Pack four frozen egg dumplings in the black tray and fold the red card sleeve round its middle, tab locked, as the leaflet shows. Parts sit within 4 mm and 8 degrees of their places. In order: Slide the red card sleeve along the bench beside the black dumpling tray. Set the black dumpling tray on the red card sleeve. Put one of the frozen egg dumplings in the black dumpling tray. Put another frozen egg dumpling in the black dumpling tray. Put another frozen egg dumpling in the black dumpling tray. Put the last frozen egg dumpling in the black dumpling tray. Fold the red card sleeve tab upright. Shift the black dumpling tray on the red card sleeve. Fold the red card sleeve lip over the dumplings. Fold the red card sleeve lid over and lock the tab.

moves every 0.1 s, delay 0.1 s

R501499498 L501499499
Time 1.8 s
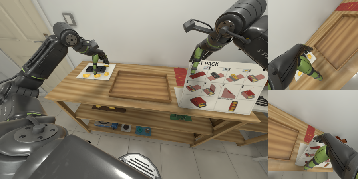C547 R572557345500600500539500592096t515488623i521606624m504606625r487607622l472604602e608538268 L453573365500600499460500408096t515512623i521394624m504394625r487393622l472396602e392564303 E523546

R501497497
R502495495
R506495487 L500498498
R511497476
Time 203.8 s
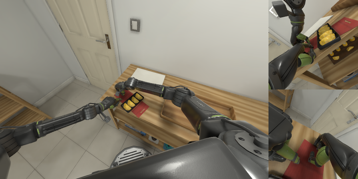C550 R473647363494600505426492567013t517529607i517571610m507543574r490540566l478539560e564592315 L467650335517595526449531420000t532422594i529390621m505460564r490462559l478462554e388585260 E486550

R504502495498499498500i502489496e500496503 Li496511504
R502504496497499497500i502488496 L497508499
R501504497497500497500t500501499i502486494
R501504497497500497500i503486494 L497507499i495511503
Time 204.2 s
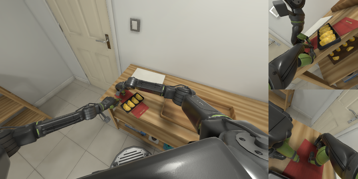C550 R473647363497600503426496567014t517528607i516571610m507543574r490540566l478539560e563590316 L467649334517595526449531420000t532422594i529390622m505460564r490462559l478462554e388585260 E486550

R501503497t500501498i503485493 Li495512503
R500502497i503485493 Li495511503
hold
Ri502487493 Li495511503
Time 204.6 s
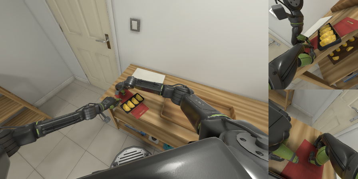C550 R473648363499600501426498567011t517529605i517566608m507543574r490540566l478539560e561590316 L467649334517595526448531420000t532422594i529391622m505460564r490462559l478462554e387585260 E486550

Rt500500501i502487493 Li495510502
hold
hold
hold
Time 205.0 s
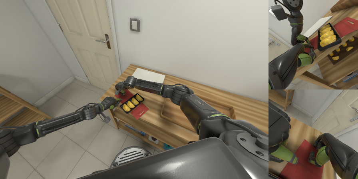C550 R473648363499600501426498567010t517530605i517565608m507543574r490540566l478539560e561590316 L467649334517595526448531420000t532422594i529392621m505460564r490462559l478462554e387585260 E486550

R501501495501500501500 Li494511503
R501499495502499503500i502487493
R501498494503499504500t500500501
R502499494503499503500
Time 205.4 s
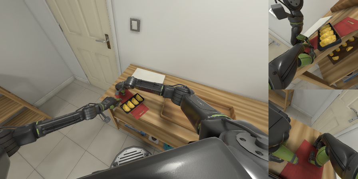C550 R473647363496600504426495567010t517529606i517565608m507543574r490540566l478539560e563591315 L467649334517595525448531420000t532422594i529392621m505460564r490462559l478462554e387585260 E486550

R503501493t500500501
R504503492500500500500
R504503492499500499500t500499501
R503503492
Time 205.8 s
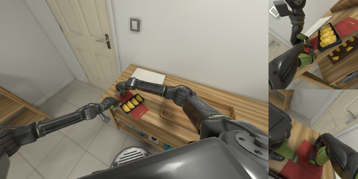C550 R474646363494600506426492567009t518530606i517565608m507543574r490540566l478539560e565591315 L467649334517595526448531420000t532422594i529392621m505460564r490462559l478462554e387585260 E486550

R502504494497499498500 Li494510504
R502505494496499496500
R501505494497499496500t500499502i503487493 Li494508503
R500505494 Li494506503
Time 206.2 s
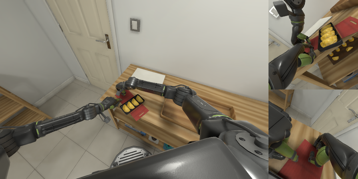C550 R474647363498600503426496567010t518530606i517565608m507543574r490540566l478539560e563590316 L467649334518595526448531421000t532422594i529393622m505460564r490462559l478462554e387585260 E486550

R500505495498499499500 L495508501i494506502
R500503495499499499500 L495507501i494505502
Li494506502
R500503495t499498501i502487492
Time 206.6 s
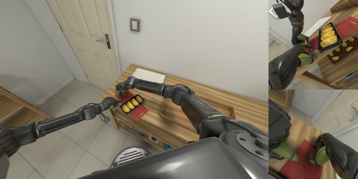C550 R474647363499600501426499567009t518530606i518565608m507543574r490540566l478539560e562590316 L467649334518595526448531420000t532422594i529392622m505460564r490462559l478462554e387585260 E486550

Li494505502
Rt499498502
R500502495 Li494506502
R500501495501499502500
R500499495502499503500
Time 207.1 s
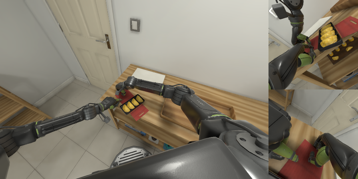C550 R474647363498600502426497567010t518529606i517564608m507543574r490540566l478539560e563590316 L467649334517595525448531420000t532422594i529391622m505460564r490462559l478462554e387585260 E486550

R501499494503499503500t499499502 Li495506501
R501500494503499503500 Li495504501
R502501493
R503502492500499501500i502488492
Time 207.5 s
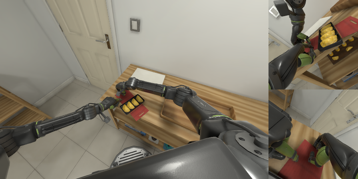C550 R474646363494600506426492567010t517529607i517564608m507543574r490540566l478539560e565591315 L467649334517595525448531420000t532422594i529391621m505460564r490462559l478462554e387585260 E486550

R504503492
R504504491499499499500i503488491
R503505492497499497500
R502506493496499496500
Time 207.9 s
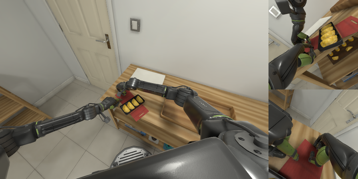C550 R475646362495600504426494567009t517530607i517566608m507543574r490540566l478539560e566591315 L467649334517595525448531420000t532422594i529391621m505460564r490462559l478462554e387585260 E486550

R501506493497499497500t500497501i503486491
R501506494498499498500 Li493504501
R501505494
R500504494499499499500t500497502i503485491
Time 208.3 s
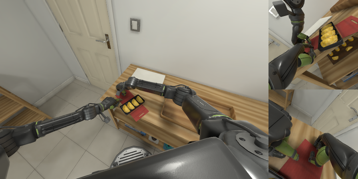C550 R475647362498600501426498568010t517530606i517566608m507543574r490540566l478539560e564590315 L467650334517595525448531420000t532422594i528389621m505460564r490462559l478462554e387585260 E486550

hold
Li494506503
L496506501i495507503
hold
R501502494 Li495506502
R500499495i503485491
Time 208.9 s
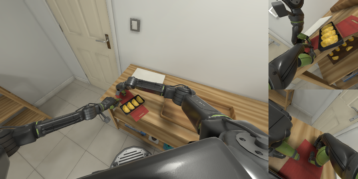C550 R475647362499600501426498568010t517529606i517565608m507543574r490540566l478539560e563590315 L467649334517595525448531420000t532422594i528390621m505460564r490462559l478462554e387585260 E486550

R499495496501499501500 L496507501
R498489497499499499500t500498502
R497485497495499495500
R494484500493499493500t500500501i502489493 Li496506503
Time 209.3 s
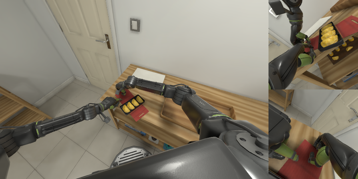C550 R474644363500600500426500568010t517527608i518561605m507543574r490540566l478539560e561588317 L467649334517595526448531420000t532422594i528389621m505460564r490462559l478462554e387585260 E486550

R491484504494499493500t500501500 Li496507503
R489487507495499494500t500502499 L496508502
R489490508497500496500 Li496511504
R494495505498500498500t500502499i499502502 Li498511504
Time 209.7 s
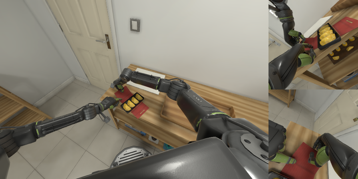C550 R471638364510599491426513566005t517528608i520552600m507543574r490540566l478539560e552582320 L466650335517595526449531420000t532422594i526387620m505460564r490462559l478462554e388585260 E486550

Rt500501499i498507505 Li498511504
Ri498509505 L499506499
Ri499507504 L499507499i499512504
R501499500i499506503
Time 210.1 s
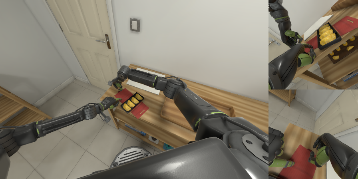C550 R469637365511599490426515566007t517529607i519559604m507543574r490540566l478539560e551582321 L466650335516595525449530420000t532422594i526388621m505460564r490462559l478462554e388585260 E486550

Ri499504503
R501500500502501501500i499503502 Li500511503
R501500500503502502500 Li500511503
R502500499502502503500e507500500 Li500512504
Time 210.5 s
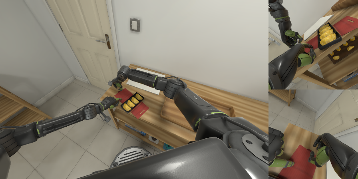C550 R470638365510599492427513567009t517529607i518564608m507543574r490540566l478539560e552583320 L466650335517595526449531419000t532422594i527388621m505460564r490462559l478462554e388585260 E486550

R502500499502501503500 Li500513504
R501500499503502503500
R501500498503502503500
R503500499 Li500513504
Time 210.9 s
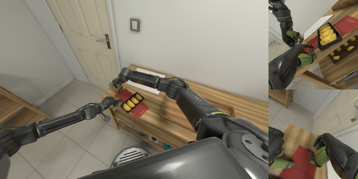C550 R470638365505600495428507569010t517529607i518564608m507543574r490540566l478539560e555583320 L466650335516595526449531419000t532422594i528389621m505460564r490462559l478462554e388585260 E486550

R503501500 Li500514504
R502502502501500501500
R500503503
R500502502501500501500 Li499514504
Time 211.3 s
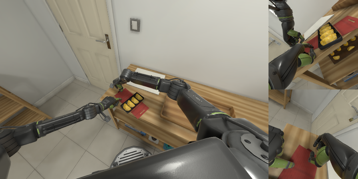C550 R470639366504600497429505570010t517529607i518564608m507543574r490540566l478539560e556584320 L466650335516595526450531419000t532422594i529389621m505460564r490462559l478462554e388585260 E486550

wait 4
Li498514505
hold
Li498515505
R501499499
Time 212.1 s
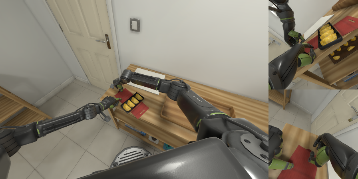C550 R470639366503600498429504570010t517529607i518564608m507543574r490540566l478539560e556584320 L466650335517595526450531419000t532422594i528390621m505460564r490462559l478462554e388585260 E486550

Li499514504
hold
R500500499
R500505499501500502500
R500511499502500503500
R501513499503500502500
